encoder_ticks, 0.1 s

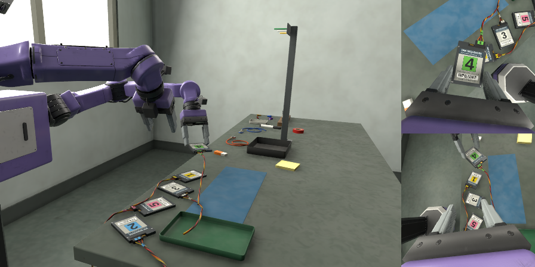R joints 127 -2 56 52 13 -81 144, 561 124 222, -5 59 -81, 100 9 1, 60. L joints 127 69 55 81 100 84 -74, 576 406 104, 29 -40 -87, -81 -59 0, 69. Torso joints 544. Camera 915 -652 409, -28 93 -24, 95 30 3
3492,2022,2680,2641,2194,1125,3687,60,3490,2834,2668,2970,3187,3009,1208,69,544

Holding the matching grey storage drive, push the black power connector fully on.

3491,2022,2680,2640,2195,1125,3687,60,3462,2878,2650,2942,3174,2938,1278,59,544
